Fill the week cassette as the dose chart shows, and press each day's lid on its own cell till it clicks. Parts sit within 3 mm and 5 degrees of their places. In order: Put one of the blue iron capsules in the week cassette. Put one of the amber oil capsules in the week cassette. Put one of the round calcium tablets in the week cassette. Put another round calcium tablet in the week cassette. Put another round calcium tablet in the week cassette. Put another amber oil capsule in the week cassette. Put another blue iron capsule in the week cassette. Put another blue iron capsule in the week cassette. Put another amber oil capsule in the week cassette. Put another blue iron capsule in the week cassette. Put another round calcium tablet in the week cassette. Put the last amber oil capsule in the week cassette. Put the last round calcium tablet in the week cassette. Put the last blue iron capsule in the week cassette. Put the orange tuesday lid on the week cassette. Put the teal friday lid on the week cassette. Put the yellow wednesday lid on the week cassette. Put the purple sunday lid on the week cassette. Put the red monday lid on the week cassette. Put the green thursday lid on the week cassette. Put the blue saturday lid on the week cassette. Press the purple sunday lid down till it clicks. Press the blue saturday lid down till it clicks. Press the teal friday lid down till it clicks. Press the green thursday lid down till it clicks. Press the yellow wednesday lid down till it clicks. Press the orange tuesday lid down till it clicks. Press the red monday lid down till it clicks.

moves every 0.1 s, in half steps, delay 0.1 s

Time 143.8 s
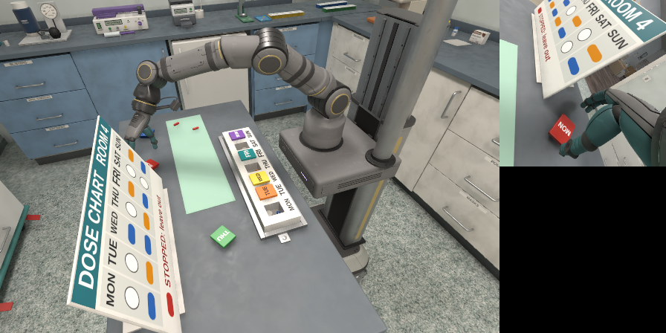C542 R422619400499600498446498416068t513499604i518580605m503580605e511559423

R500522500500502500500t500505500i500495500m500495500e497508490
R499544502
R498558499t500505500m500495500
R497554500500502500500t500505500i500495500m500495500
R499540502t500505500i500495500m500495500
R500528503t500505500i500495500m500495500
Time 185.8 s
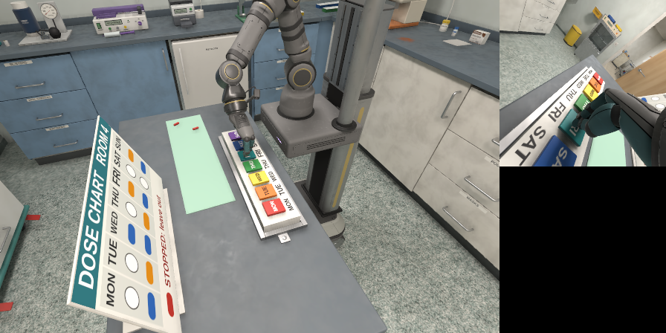C542 R496621402500600500531500405000t511541601i517535602m504541603e525537482

R519480438
R519502431t506525484m501489494
R515524447i498486491
R509536470
R504538488
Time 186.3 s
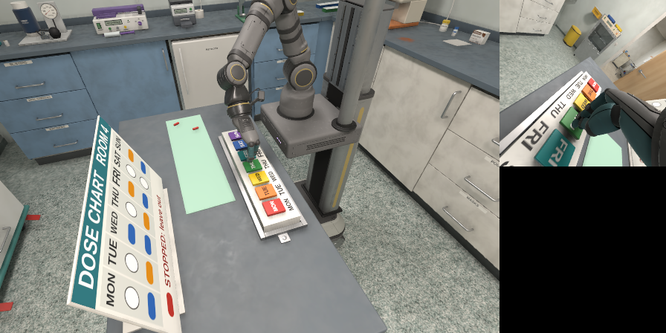C542 R500619392501600501531500405000t511544600i517533602m503541604e521539478

R501534498t505522486i499487492m501489494
R499530502t503516491i500491496m500493498
Rt505523485i499486492m501491497
R499508502t506524484i499486491m501491497
R498484499
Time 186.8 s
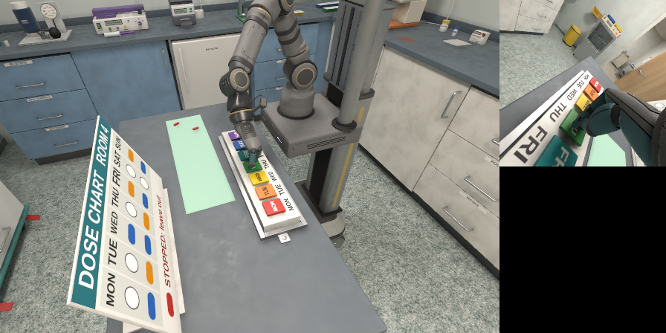C542 R500622390500600499531500405000t510544600i516532602m502539602e518540477

R505470482
R515464457t506523485m500490495
R519478438
R521502429t505523485
R516524445i498486491
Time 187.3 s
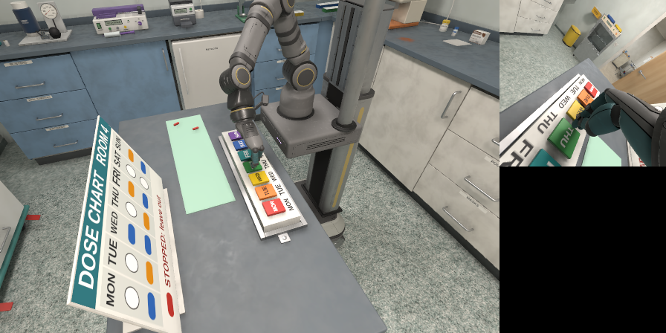C542 R502618385500600500531500405000t512544600i517533602m504540604e519540475

R509538470
R502538490
R500534500t505518490i499489494m501492496
R499530504t503511495i500494495m500496499
Rt504518490i499490492m501494498
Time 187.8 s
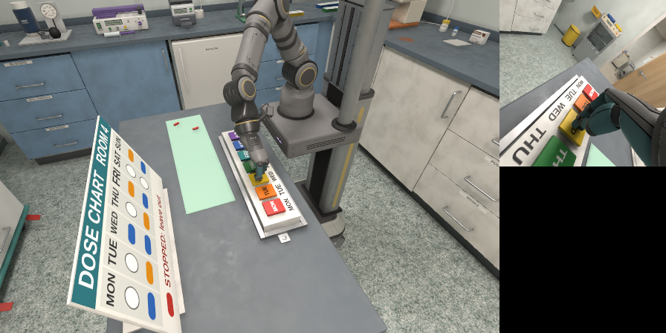C542 R504622377500600500531500405000t512544600i517533602m503538602e515544469

R497506505t506522486i499486490m501494497
R497484505i499486491
R498478503t506521486i499487492m501493497
R498476503
Rm500498500
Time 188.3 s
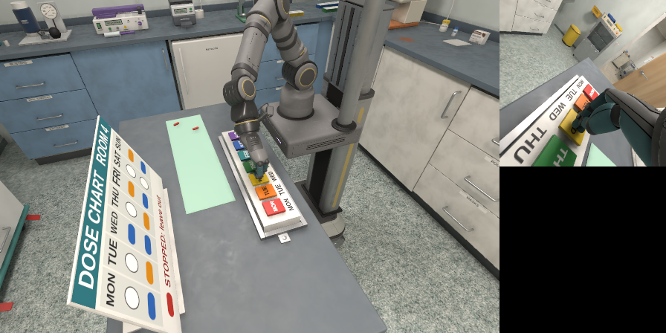C542 R504621378500600500531500405000t512546600i517533601m504533599e515543470

hold
R499498502
hold
R502496490
R510488468t505519488i499488492m500499500
R516488445t504512494i500493495m499502501
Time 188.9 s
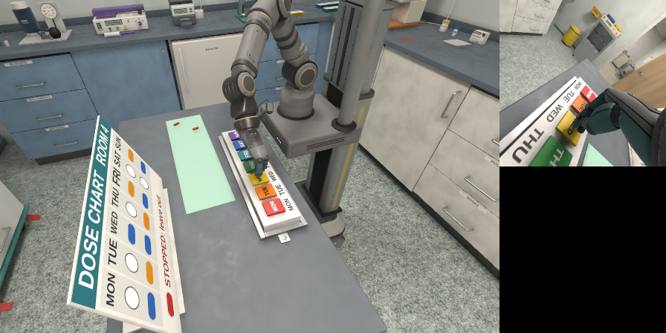C542 R504619377500600500531500405000t511546600i517533601m504532599e516543470

R522498430t502505499i500498497m499505502
R520516436t502498503i502503499m498507504
R513532458t501490506i503507501m498508506
R505538482
R501536496i502504501m498506504
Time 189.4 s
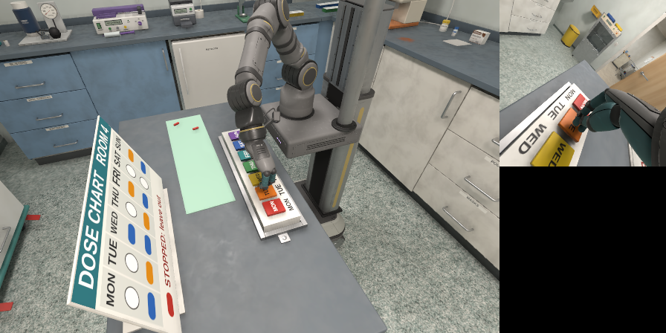C542 R508620366501600501532500405000t511547601i518537601m504535600e514547462

R500532503t498490503i502503501m498506503
R500532500t499495502i502499500m499504502
R500520500t499502498i501495498m499502501
R500496500t499503498i500494498m499501501
R504478488t499497501i500499500m500502501
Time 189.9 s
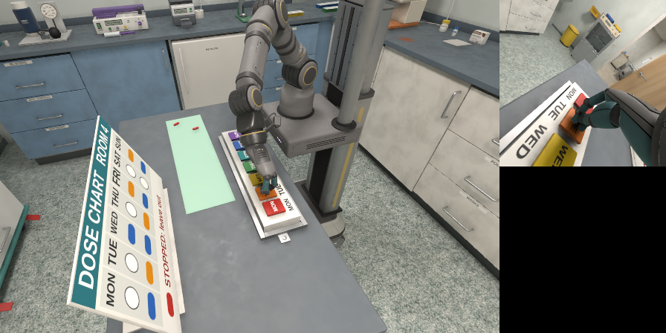C542 R508622366500600499531499405000t512548602i520538601m503537602e513548461

R511466464t503519485i498487493m501494496
R517468444
R521490432t503518485i498487493m500494497
R519514438t504514489i500486493
R514532459i500487493
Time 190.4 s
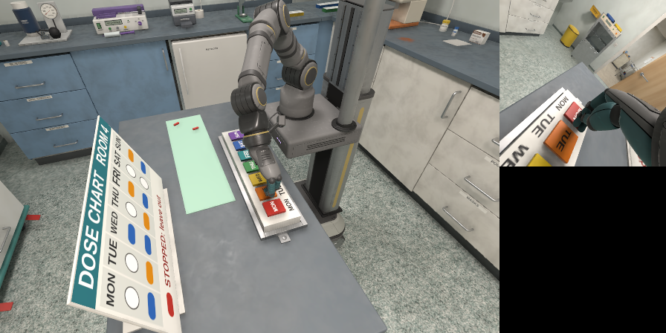C542 R510618358501600500531500405000t512552598i517534600m504533599e515550456

R505538482t504513490i499486492m500499500
R501536496
R499528502t502509495i500490494m500502501
R498528503t501503500i501496497m499504502
Rt500496504i502501500m498507503
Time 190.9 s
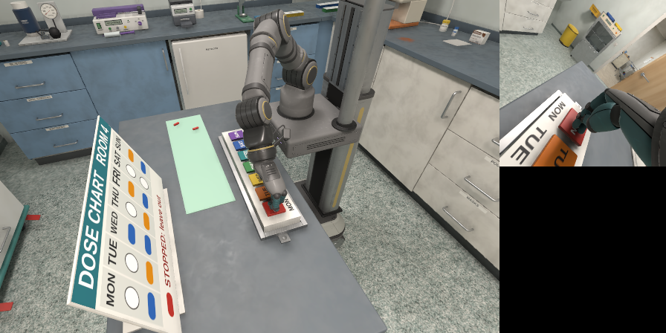C542 R513622352500600500531499405000t512552597i517531600m504531599e514555451

Rt503504499i501496498m499504502
Rt505514490i500488493m499499499
Rt505514489i499489494m500497499
Ri499488493
Rt503511492i499490495
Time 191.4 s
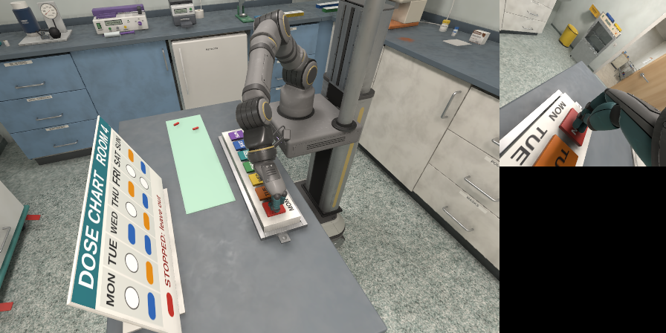C542 R513623352500600499531499405000t513555596i516531598m504533598e514555451

R495520507
R495500507t502498501i500503503m500507505
R496474509t498466511i502528510m500530510
R489452529500494500500t499448510i502550507m501553508
R483436552499488502500t500439508i502552504m499556506
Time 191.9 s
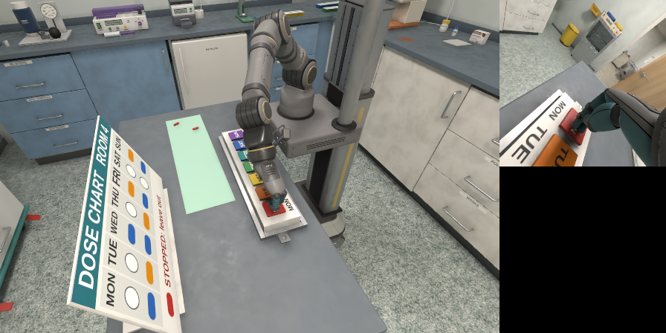C542 R512622353500600501531500405000t512553596i517534602m504533599e515554451

R475424580499476502500t496440507i503546499m499552505
R469420596500466500500t499440506i502544498
R466418601501458498500t500470496i499518495m500522498
R466420601501452498500t502488497
R465422602501452498500t502494499
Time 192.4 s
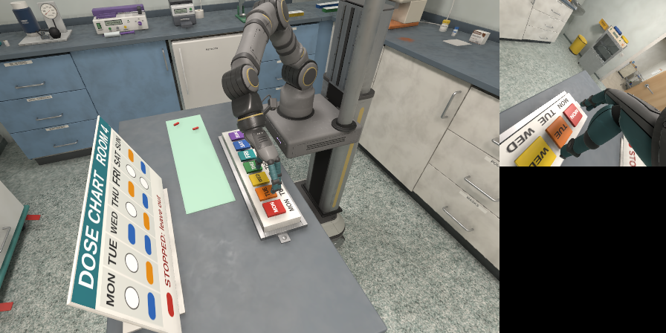C542 R508608367500600500546500411077t511495604i519583606m503587605e514547463

R464424604500452500500
R465430598500458500500i499504499
R469440586501464498500
R480460559501476498500
R489478534
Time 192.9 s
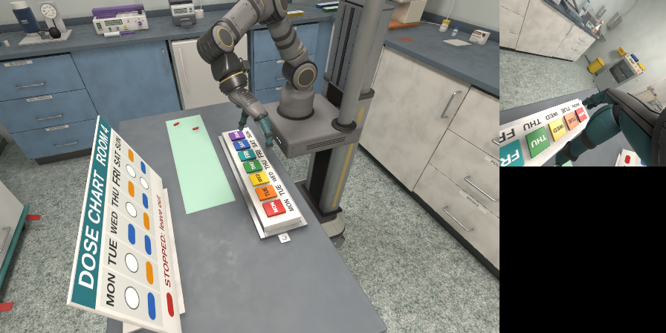C542 R501593386499600500571500429081t513489603i518588605m503590605e514543473

hold
hold
hold
hold
hold
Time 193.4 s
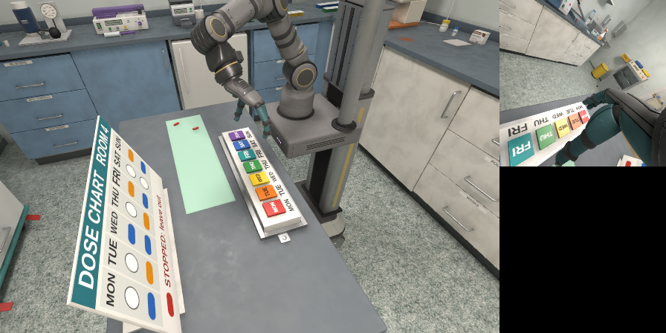C542 R500591390500600500575500433081t513489603i517589604m503590605e514543474

hold
hold
hold
hold
hold
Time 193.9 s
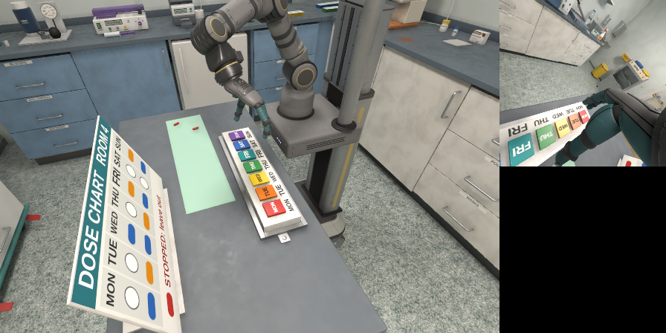C542 R500591390500600500575500433081t513489603i517589604m503590605e514543474

done
